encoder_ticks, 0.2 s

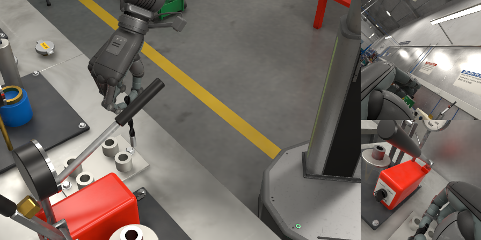R joints -14 78 110 43 -53 61, 487 -662 175, 8 5 -100, 86 -51 4, 1, tips 21 42 127, 22 67 129, 7 54 74, -12 51 66, -26 50 61. L joints -4 15 100 23 11 61, 630 332 194, 83 -56 3, -49 -76 -43, 114, tips 18 13 147, 25 -124 148, 5 -124 149, -15 -125 145, -33 -123 122. Torso joints 917. Camera 1212 -441 855, -71 -10 -69, -13 99 -1
1884,2936,3301,2539,1445,2742,1,21,42,127,22,67,129,7,54,74,-12,51,66,-26,50,61,2001,2214,3187,2315,2174,2744,114,18,13,147,25,-124,148,5,-124,149,-15,-125,145,-33,-123,122,917

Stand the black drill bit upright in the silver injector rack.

1915,2900,3232,2562,1474,2701,0,22,47,125,23,61,126,7,54,74,-12,51,66,-26,50,61,2000,2214,3187,2316,2174,2744,114,18,13,147,25,-124,148,5,-124,149,-15,-125,145,-33,-123,122,917
